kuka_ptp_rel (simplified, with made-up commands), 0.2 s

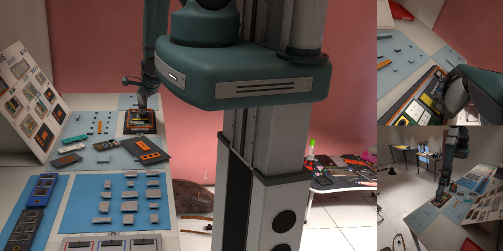R joints 91 70 100 -23 11, 76 -539 14, 11 5 -99, -16 -99 -7, 1, tips 18 34 106, 18 58 108, 7 44 68. Torso joints 803. Base. Camera 355 767 527, -31 -87 -38, -95 32 3

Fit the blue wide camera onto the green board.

PTP_REL {A1 -0.09, A2 -1.52, A3 1.74, A4 -0.23, A5 0.08}
GRIP(0.0)
SET_middle({middle_x 0.0, middle_y 0.0, middle_z -1.0})
